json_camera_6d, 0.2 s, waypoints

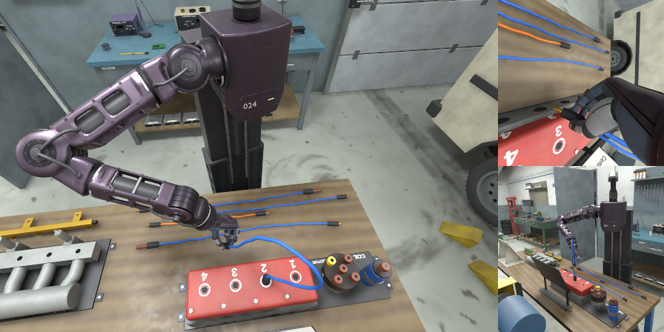R -63 215 621, 11 94 33, 75 -30 59, 9, tips 12 27 104, 20 49 105, 5 50 104, -9 36 47, -18 35 43. Base. Camera 803, -1 -64 -77
{"arm": {"position": [-0.063, 0.215, 0.621], "rotation": [-0.650, -0.183, 0.737, 0.751, -0.301, 0.588], "gripper": 0.009, "thumb": [0.012, 0.027, 0.104], "index": [0.020, 0.049, 0.105], "middle": [0.005, 0.050, 0.104], "ring": [-0.009, 0.036, 0.047], "little": [-0.018, 0.035, 0.043]}, "base": [0.000, 0.000, 0.000]}

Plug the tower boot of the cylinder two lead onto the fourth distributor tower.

{"arm": {"position": [-0.063, 0.216, 0.620], "rotation": [-0.651, -0.184, 0.737, 0.751, -0.300, 0.588], "gripper": 0.000, "thumb": [0.013, 0.039, 0.101], "index": [0.019, 0.043, 0.103], "middle": [0.005, 0.044, 0.102], "ring": [-0.009, 0.036, 0.047], "little": [-0.018, 0.035, 0.043]}, "base": [-0.016, 0.047, -0.006]}
